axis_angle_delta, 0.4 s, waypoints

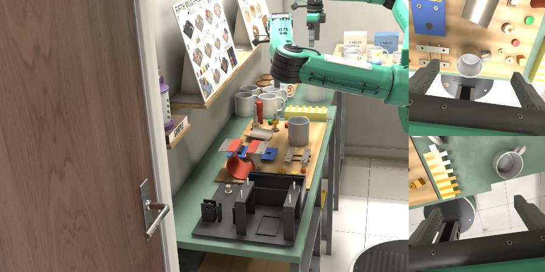R 516 -399 306, 0 0 -100, 0 -100 0, 110. L 562 0 256, 0 0 -100, 0 -100 0, 110. Base. Camera 103 1828 849, 36 -84 -39, -93 -37 -7

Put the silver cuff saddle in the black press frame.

right position: 0.0 0.1 0.0; rotation: -0.97 -0.22 -0.11 0.2
left position: 0.0 0.1 0.0; rotation: -0.92 -0.40 -0.04 0.2
base: -0.3 -2.3 -1.2
